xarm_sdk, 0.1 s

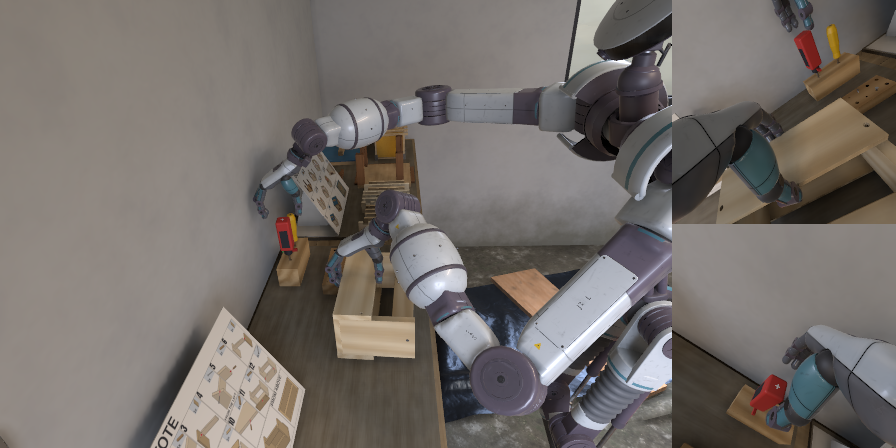R 897 -216 1091, -1 1 -100, 100 4 -1, 85, tips 21 5 153, 30 111 154, 6 111 155. L 649 -10 987, -2 1 -100, -100 5 2, 88, tips 22 -5 153, 29 -113 155, 6 -114 154. Base. Camera 536 945 1704, 14 -86 -49, -99 -11 -9
right.set_servo_cartesian([897.3, -215.8, 1090.6, -179.4, -0.6, 92.4])
right.set_gripper_position(609)
right.move_thumb(21.4, 5.2, 153.3)
right.move_index(29.5, 110.7, 154.4)
right.move_middle(5.7, 111.1, 154.5)
left.set_servo_cartesian([648.6, -10.1, 987.1, 178.9, 0.3, -92.8])
left.set_gripper_position(631)
left.move_thumb(21.7, -4.8, 153.3)
left.move_index(29.1, -113.2, 154.8)
left.move_middle(5.9, -113.7, 154.3)
base.move(0.0, 0.0, 0.0)

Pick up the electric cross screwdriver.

right.set_servo_cartesian([897.8, -215.4, 1090.0, -179.5, -0.5, 92.5])
right.set_gripper_position(611)
right.move_thumb(21.3, 5.5, 153.2)
right.move_middle(5.7, 110.9, 154.5)
left.set_servo_cartesian([647.9, -9.6, 982.2, 178.1, 0.4, -92.8])
left.set_gripper_position(527)
left.move_thumb(24.2, -48.4, 147.7)
left.move_index(28.5, -84.1, 153.8)
left.move_middle(6.3, -98.9, 153.8)
